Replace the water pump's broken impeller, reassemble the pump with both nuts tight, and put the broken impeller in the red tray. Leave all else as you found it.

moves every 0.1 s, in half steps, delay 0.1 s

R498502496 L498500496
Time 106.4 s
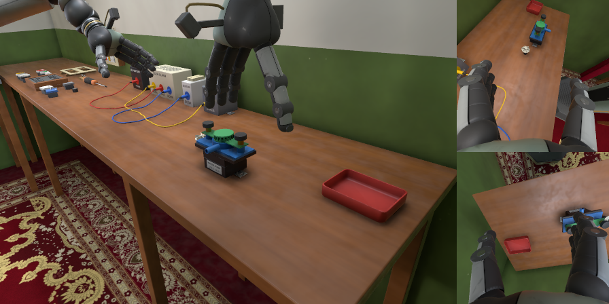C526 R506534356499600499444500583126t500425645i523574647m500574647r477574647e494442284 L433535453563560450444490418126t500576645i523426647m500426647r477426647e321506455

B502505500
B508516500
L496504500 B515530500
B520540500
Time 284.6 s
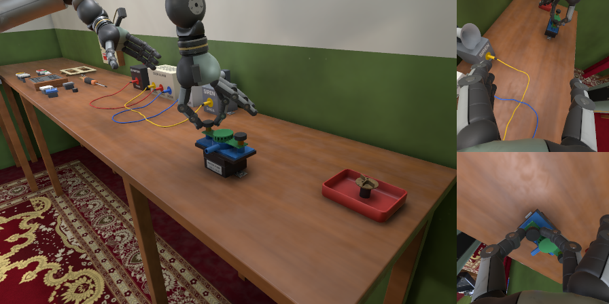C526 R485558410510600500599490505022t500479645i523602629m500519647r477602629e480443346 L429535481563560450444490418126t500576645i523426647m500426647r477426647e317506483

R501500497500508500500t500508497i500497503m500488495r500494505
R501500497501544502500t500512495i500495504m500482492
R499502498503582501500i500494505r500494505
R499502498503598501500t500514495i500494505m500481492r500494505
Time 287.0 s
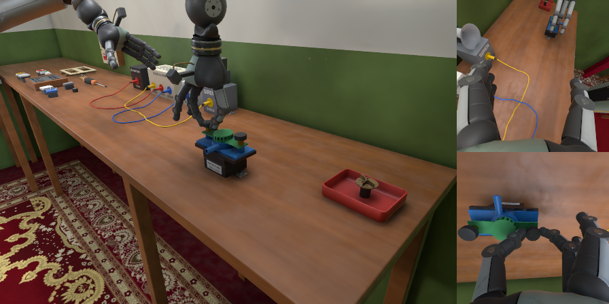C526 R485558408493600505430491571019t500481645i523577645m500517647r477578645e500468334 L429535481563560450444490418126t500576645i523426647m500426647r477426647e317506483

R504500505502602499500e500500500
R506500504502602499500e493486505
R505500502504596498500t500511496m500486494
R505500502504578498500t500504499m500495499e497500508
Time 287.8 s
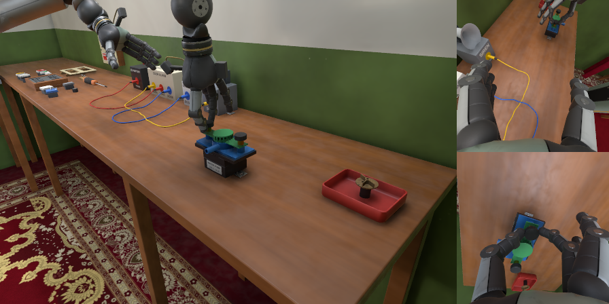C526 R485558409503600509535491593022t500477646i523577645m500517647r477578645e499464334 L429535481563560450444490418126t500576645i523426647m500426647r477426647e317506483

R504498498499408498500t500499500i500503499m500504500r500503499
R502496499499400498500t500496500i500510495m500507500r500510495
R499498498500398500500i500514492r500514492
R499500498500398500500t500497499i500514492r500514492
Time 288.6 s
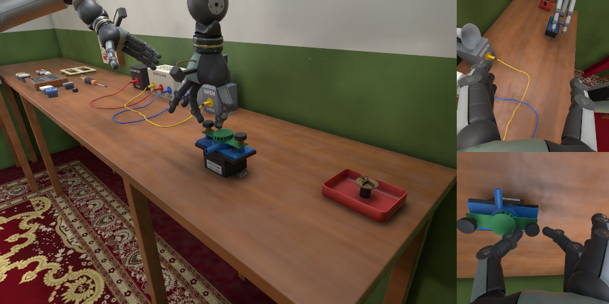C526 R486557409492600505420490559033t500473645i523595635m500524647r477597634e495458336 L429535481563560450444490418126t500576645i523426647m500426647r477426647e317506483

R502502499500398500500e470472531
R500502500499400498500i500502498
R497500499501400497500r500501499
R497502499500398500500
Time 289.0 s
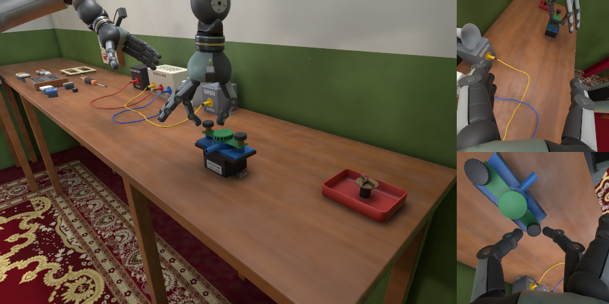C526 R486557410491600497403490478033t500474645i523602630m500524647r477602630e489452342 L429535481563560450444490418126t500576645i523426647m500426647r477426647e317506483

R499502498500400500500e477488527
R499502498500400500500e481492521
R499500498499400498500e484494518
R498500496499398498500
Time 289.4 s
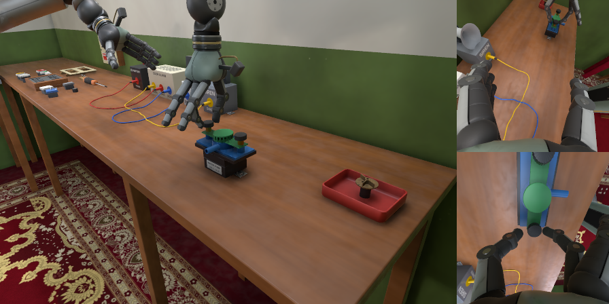C526 R486557410494600492446490416033t500474645i523602629m500524647r477603629e484449347 L429535481563560450444490418126t500576645i523426647m500426647r477426647e317506483

R497502497500398500500e490494511
R497502497500400500500
R498502496500400500500e494494501
R498502496499398498500
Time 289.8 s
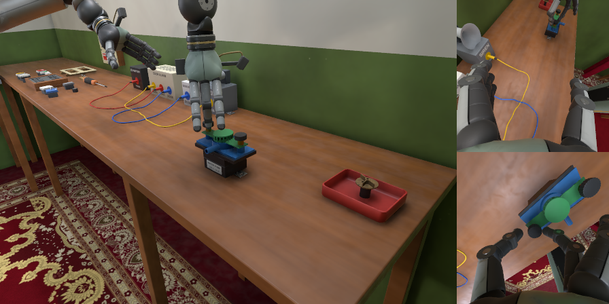C526 R485557410501600490510490401033t500474645i523602629m500524647r477603629e481447349 L429535481563560450444490418126t500576645i523426647m500426647r477426647e317506483

R499502498501400497500e499496494
R497502497500398500500
R498504496500400500500t500501500m500498500e508500488
R500504496499398498500t500505500m500495500
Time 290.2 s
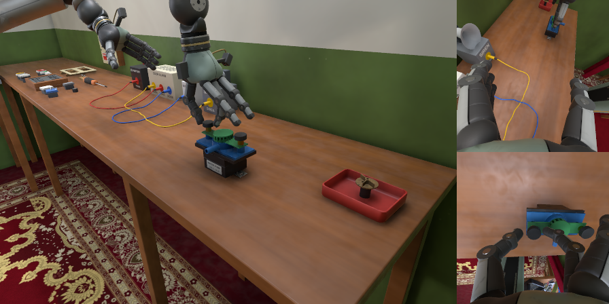C526 R485557410508600495582490444033t500474645i523602629m500524647r477603629e480445348 L429535481563560450444490418126t500576645i523426647m500426647r477426647e317506483

R500506496500406500500t500508500m500495500
R498504496500442500500t500505500m500495500
R498502496500480500500t500505500m500495500
Rt500501499m500498499
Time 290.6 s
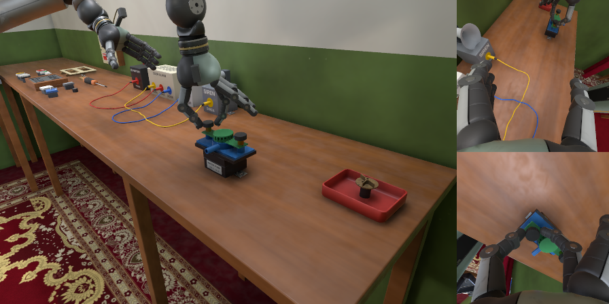C526 R485558410510600500599490504023t500479645i523602629m500520647r477603629e480443346 L429535481563560450444490418126t500576645i523426647m500426647r477426647e317506483

Rt500504498i500498502m500493497r500498502
Rt500508497i500495504m500488495r500494505
Rt500509497i500494505m500487495
R499500498500524500500t500510497i500494505r500494505
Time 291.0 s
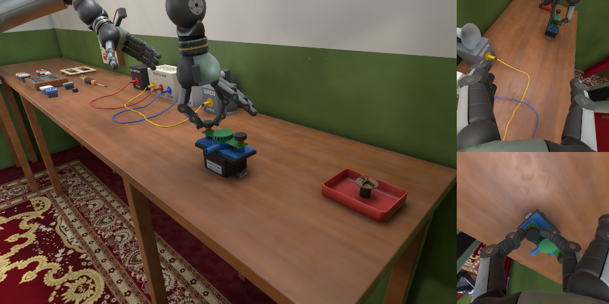C526 R485558410509600500599491506020t500479644i523600631m500517646r477601631e480443346 L429535481563560450444490418126t500576645i523426647m500426647r477426647e317506483

R499500498502564499500i500494505m500487495r500494505
R499500498502592499500i500493505r500493505
R499500498501600502500t500510497i500493504m500485495r500493505
R499500498501602502500t500511496i500493504m500483493r500493504
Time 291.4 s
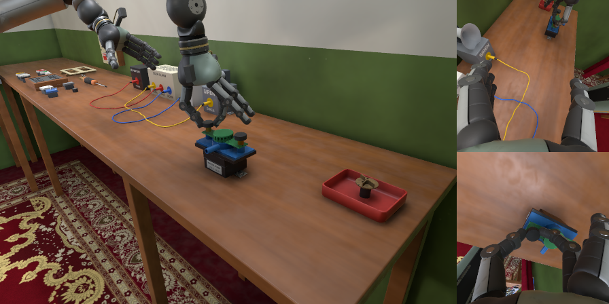C526 R486558410509600497593490465019t500480644i523593637m500517646r477593637e482446347 L429535481563560450444490418126t500576645i523426647m500426647r477426647e317506483

R499500498501602502500t500511496i500493504m500482493r500493504
R497500499500600500500i500493504r500494504
R497500499500600500500i500493504m500481493r500494503
R497500499503602501500i500493503
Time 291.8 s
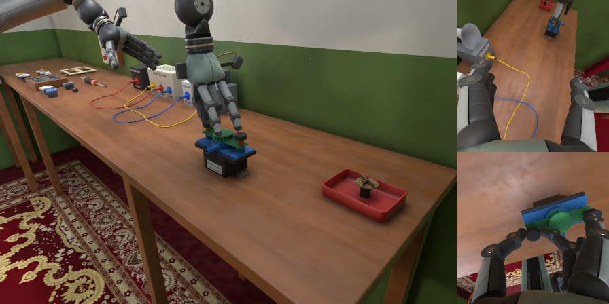C526 R486558409504600491542490410019t500481644i523585642m500518646r477585642e486453348 L429535481563560450444490418126t500576645i523426647m500426647r477426647e317506483

R496500500503602501500
R496500502501600502500r500497501e517522493
R496500502501598502500
R496500502503602501500e515514485
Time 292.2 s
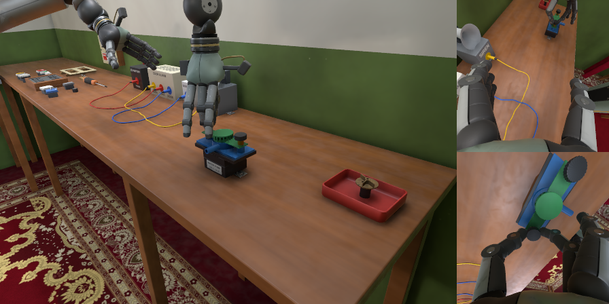C526 R486558409497599490467490406019t500482644i523578645m500518646r477580644e491459346 L429535481563560450444490418126t500576645i523426647m500426647r477426647e317506483

R497500503503602501500e514510481
R497500503503600501500
R498500505503600501500e517516479
R498500505502602499500e511504480
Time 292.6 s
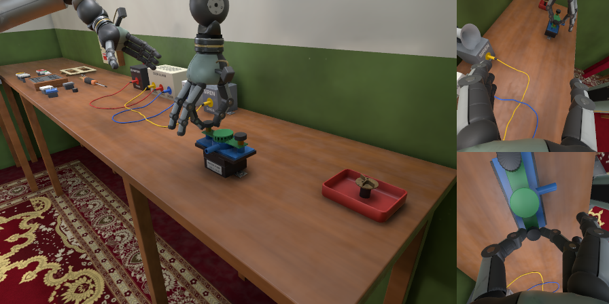C526 R486558408491599495411490455019t500482644i523577645m500518646r477579645e495463341 L429535481563560450444490418126t500576645i523426647m500426647r477426647e317506483

R498500505504602498500
R499500507504600500500
R501500506504602500500e515520480
R501500506502602499500e504498485
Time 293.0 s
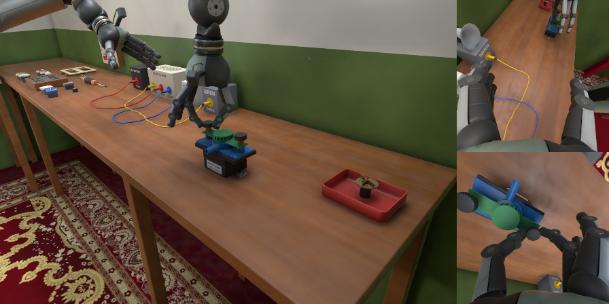C526 R485558408491600502405491530019t500481644i523577645m500518646r477579645e499467336 L429535481563560450444490418126t500576645i523426647m500426647r477426647e317506483

R502500506502602499500e502494488
R503500507504602498500
R504500505504602500500e502502495
R506500504504602500500e496488500
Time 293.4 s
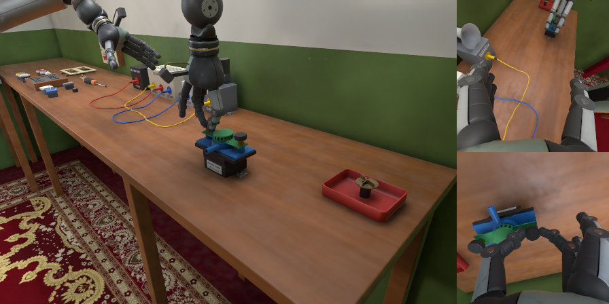C526 R485558409496600507453491588019t500480645i523577645m500516646r477579645e500468333 L429535481563560450444490418126t500576645i523426647m500426647r477426647e317506483

R505500502502602499500
R505500502502590499500t500507498m500492497e494492511
R505500502502568499500t500501500m500500501
Rt500499500m500501500
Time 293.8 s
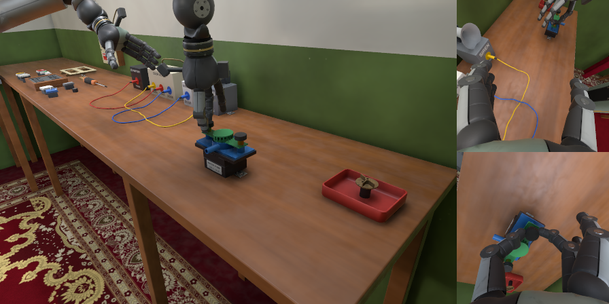C526 R485558409501600509517491598019t500479645i523577645m500516646r477579645e500467334 L429535481563560450444490418126t500576645i523426647m500426647r477426647e317506483

R504500498502488499500m500501500
R504498498502448499500t500500499m500501499
R504498498501418497500i500502499m500502500r500502499e495482493
R502498499501402497500t500497499i500505498m500506500r500504498
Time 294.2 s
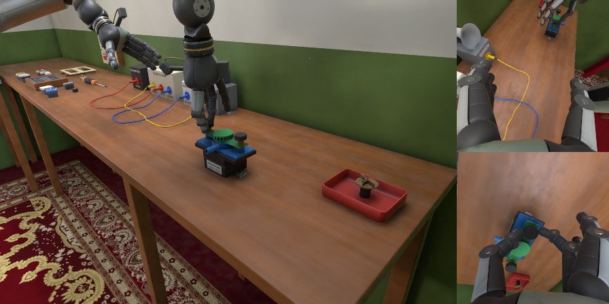C526 R486558409502600509521491597024t500476645i523577645m500517646r477579645e500466333 L429536481563560450444490418126t500576645i523426647m500426647r477426647e317506483

R499496498499396498500t500496499i500514493m500506500r500513493
R501498497499398498500t500496500i500515492m500505500r500517490e490482507
R502500499500398500500t500498500i500513491r500516490
R499502498500400500500t500501500i500512491r500511492e483476516
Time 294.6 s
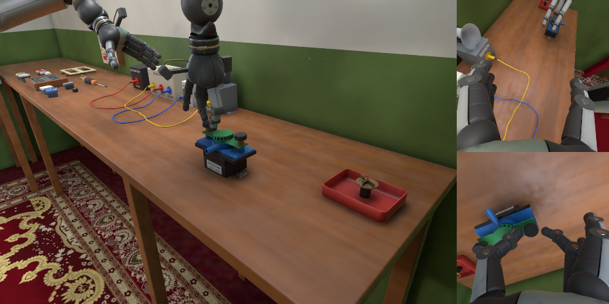C526 R486557410495600508448491585032t500473644i523589639m500523646r477590639e498462333 L429535481563560450444490418126t500576645i523426647m500426647r477426647e317506483

R499502498499398498500i500509493r500507494
R499500498499398498500
R499502498500398500500i500503498
R499502498500398500500r500503497e470472532
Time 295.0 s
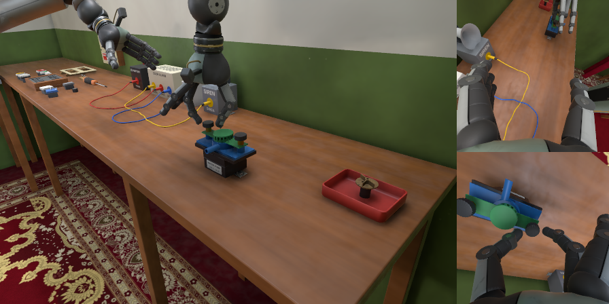C526 R486557410491600502404491525033t500473644i523601631m500524646r477600631e494457337 L429535481563560450444490418126t500576645i523426647m500426647r477426647e317506483

R500500500499398498500i500501499
R500500500499398498500
R499502498499400498500r500504496
R499502498500400500500i500502498e474484525
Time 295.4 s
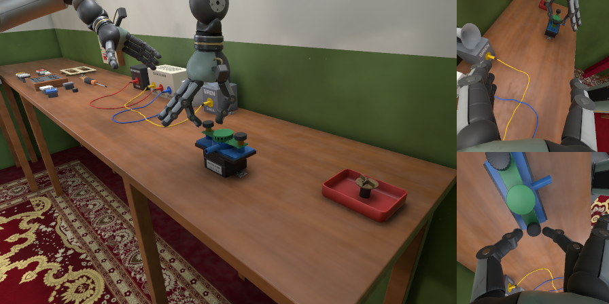C526 R486557410492600495414490450033t500474644i523601630m500524646r477600632e488451344 L429535481563560450444490418126t500576645i523426647m500426647r477426647e317506483

R498502496500400500500
R497502497500398500500e483492516
R497500497501398497500e489496514
R497502499499398498500e491494508
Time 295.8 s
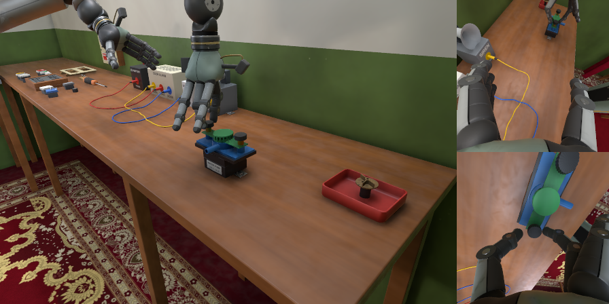C526 R486557410497600491472490404033t500474644i523600631m500524646r477600632e483448348 L429535481563560450444490418126t500576645i523426647m500426647r477426647e317506483

R499500498499398498500i500503497e490492507
R498502496500400500500e492492501
R498502496500400500500e494492496
R498502496499398498500e499494494
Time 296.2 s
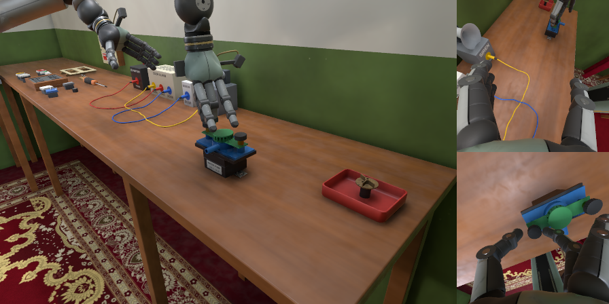C526 R486557410504600491538490408033t500474644i523600631m500524646r477600632e481447349 L429536481563560450444490418126t500576645i523426647m500426647r477426647e317506483

R498504496499400498500e502494490
R498506496500398500500t500502500i500502498m500497500r500503497e505496487
R498506496500400500500t500506500m500495500
R500504496500422500500t500509500
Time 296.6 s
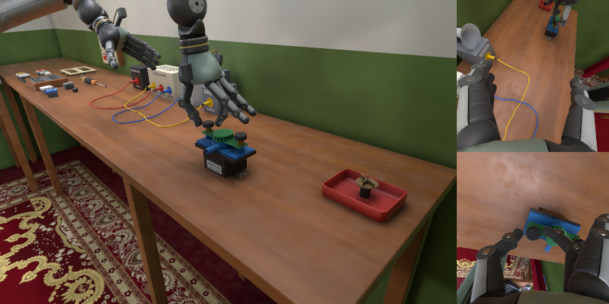C526 R485558410509600496591490461033t500474644i523600631m500524646r477600632e481445347 L429535481563560450444490418126t500576645i523426647m500426647r477426647e317506483

R500500496500464500500t500504500m500495500r500503497
Rt500499500i500503497m500495500
Rt500498500
Rt500505499i500502498m500495498r500503498
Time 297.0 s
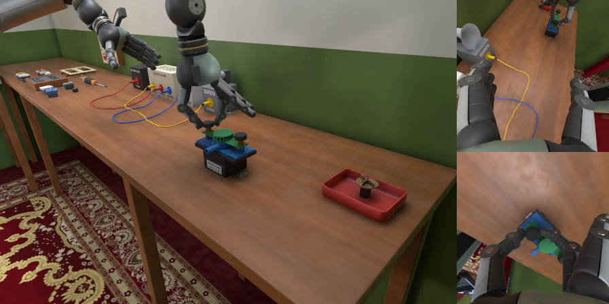C526 R485558410509600500599491505022t500478645i523599632m500519647r477599632e481444345 L429535481563560450444490418126t500576645i523426647m500426647r477426647e317506483

R499502498500522500500t500509498i500499500m500490496r500499500
R497502499500564500500t500511497i500496503m500487495r500495504
R499502498502592499500i500495504m500487495r500494505
R499502498502600499500t500511497i500496503m500483494r500494505
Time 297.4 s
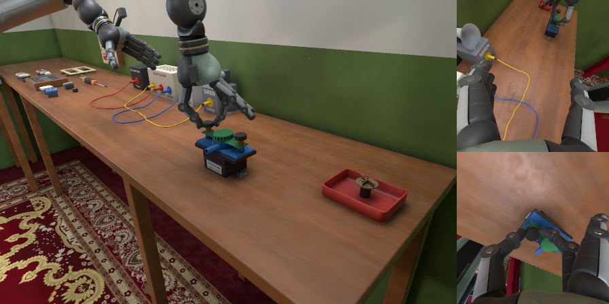C526 R486558410509600498598490482020t500480645i523595636m500517646r477598633e481445346 L429535481563560450444490418126t500576645i523426647m500426647r477426647e317506483

R499502498501602502500t500512496i500498502m500480492r500493505
R497502499501600502500t500514495i500498501m500477490
R497502499501602502500t500515494m500474488r500496503
R497502499501600502500t500517493i500498501m500471486r500496503
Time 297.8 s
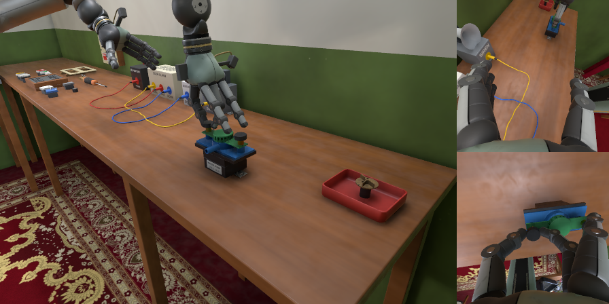C526 R486558409506600492558490419019t500481644i523590640m500518646r477590639e485452348 L429535481563560450444490418126t500576645i523426647m500426647r477426647e317506483

R498502501503600501500t500518492i500496503m500468484
R496502502502600499500i500495503r500499500e516524497
R496502502501602502500i500497502m500469484r500501499
R496502502501600502500i500500499
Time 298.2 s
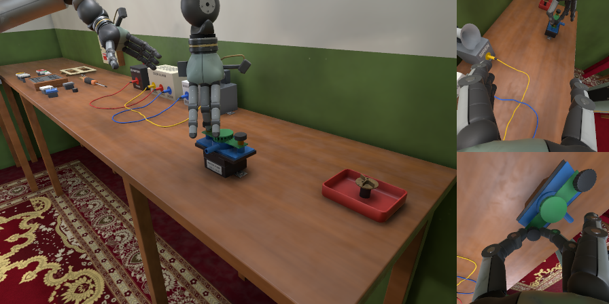C526 R486558409499600490485490402018t500482644i523587642m500518646r477587641e490458347 L429535481563560450444490418126t500576645i523426647m500426647r477426647e317506483

R497502503503602501500i500500499e515514485
R497502503503600501500i500499500e512506482
R497500503503600501500i500495502
R498502505503600501500i500494503e518516477
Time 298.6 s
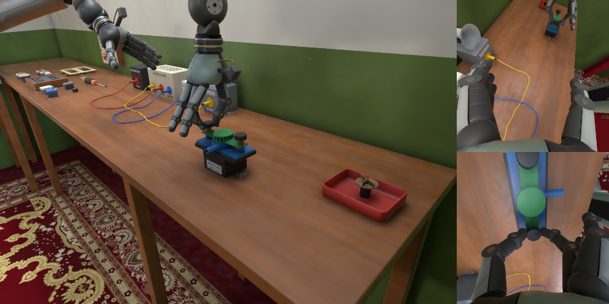C526 R486558408493600493421490440018t500482644i523585642m500518646r477584643e494462343 L429535481563560450444490418126t500576645i523426647m500426647r477426647e317506483

R498502505504600500500e512506477
R498500505504602498500
R499500507503602501500
R501502508503602501500e515520480
